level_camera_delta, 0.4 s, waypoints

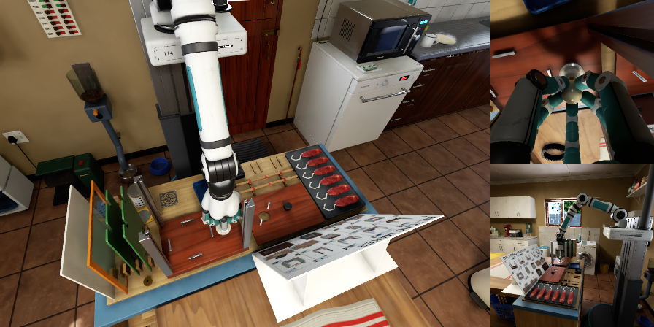R -41 651 332, 0 100 0, 72 0 -70, 23, tips 0 -20 146, 18 -7 146, 11 15 146, -12 16 146, -19 -6 146. Base. Camera 757, 3 76 65, 100 -4 0

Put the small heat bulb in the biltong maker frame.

R500500500500500500502t500499500i501500500m500502501r500501500l499500500 B500500500
